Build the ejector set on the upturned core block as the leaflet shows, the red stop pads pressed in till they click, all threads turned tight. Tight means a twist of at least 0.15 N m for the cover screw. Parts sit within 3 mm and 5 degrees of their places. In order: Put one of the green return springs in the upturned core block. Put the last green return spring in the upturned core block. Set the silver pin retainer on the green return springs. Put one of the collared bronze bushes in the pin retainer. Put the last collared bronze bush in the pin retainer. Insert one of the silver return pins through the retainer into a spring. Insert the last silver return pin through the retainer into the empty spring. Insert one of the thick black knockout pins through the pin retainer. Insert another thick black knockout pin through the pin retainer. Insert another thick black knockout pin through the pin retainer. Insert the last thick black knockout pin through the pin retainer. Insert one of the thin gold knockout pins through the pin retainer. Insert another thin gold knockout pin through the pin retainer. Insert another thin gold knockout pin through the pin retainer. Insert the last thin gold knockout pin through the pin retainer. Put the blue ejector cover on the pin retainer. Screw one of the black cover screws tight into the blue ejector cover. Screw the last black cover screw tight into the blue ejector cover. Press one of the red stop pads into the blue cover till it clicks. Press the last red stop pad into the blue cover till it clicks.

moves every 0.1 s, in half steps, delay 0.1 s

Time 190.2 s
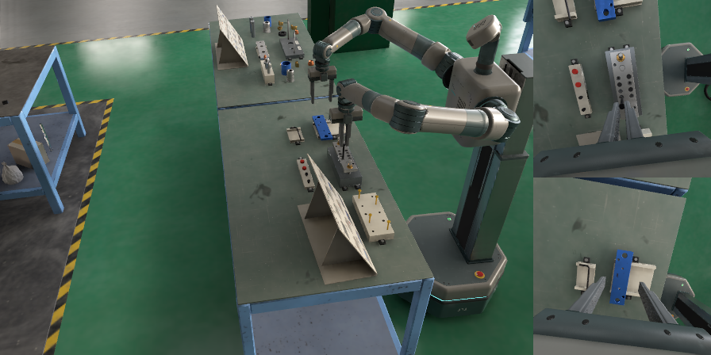C539 R552798766500600500599500514076e619718816 L567795669500600500599500513012e609715595

hold
hold
L503498497
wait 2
L500502497
L499506498
L497514500
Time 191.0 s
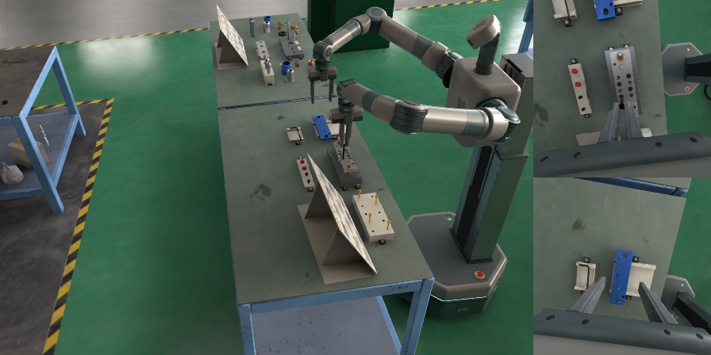C539 R552798766500600500599500514076e619718816 L567795668500600500599500513012e609715594

L500522500
L502530499
L502538499
L503548497
L503558497
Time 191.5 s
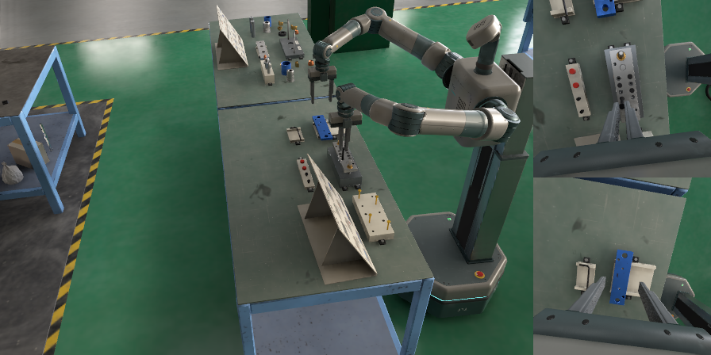C539 R552798766500600500599500514076e619718816 L567801668500600500599500513012e608718595

L503560497
L502556499
L503544497
L503530497
L503516497
